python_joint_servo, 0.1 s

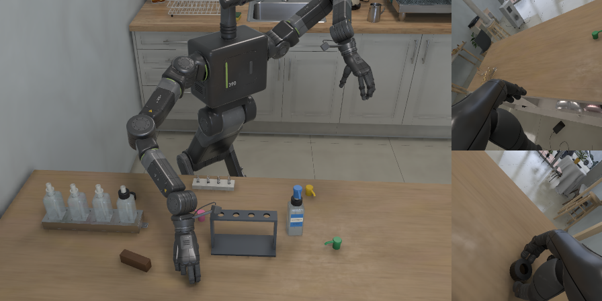R joints 65 58 -81 58 62 -42 40, 574 -544 892, -1 0 -100, 89 -45 -1, 39, tips 15 19 125, 24 74 125, 6 72 126, -10 40 66, -21 39 59. L joints -16 124 28 126 90 -55 58, 407 275 1187, 0 0 -100, -100 0 0, 96, tips 15 12 123, 21 -106 124, 4 -106 125, -13 -107 122, -28 -104 102. Torso joints 374. Base. Camera 1427 -980 2014, -68 45 -57, 57 82 -2
right.servo_j([1.142, 1.011, -1.411, 1.016, 1.076, -0.731, 0.696])
right.gripper.move(0.039)
right.move_thumb(0.015, 0.019, 0.125)
right.move_index(0.024, 0.074, 0.125)
right.move_middle(0.006, 0.072, 0.126)
right.move_ring(-0.010, 0.040, 0.066)
right.move_little(-0.021, 0.039, 0.059)
left.servo_j([-0.273, 2.160, 0.483, 2.191, 1.571, -0.953, 1.018])
left.gripper.move(0.096)
left.move_thumb(0.015, 0.012, 0.123)
left.move_index(0.021, -0.106, 0.124)
left.move_middle(0.004, -0.106, 0.125)
left.move_ring(-0.013, -0.107, 0.122)
left.move_little(-0.028, -0.104, 0.102)
torso.move(0.374)
base.move(0.000, 0.000, 0.000)

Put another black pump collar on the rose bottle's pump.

right.servo_j([1.136, 1.007, -1.410, 1.009, 1.076, -0.723, 0.695])
right.gripper.move(0.031)
right.move_thumb(0.015, 0.023, 0.125)
right.move_index(0.024, 0.069, 0.125)
right.move_middle(0.006, 0.066, 0.126)
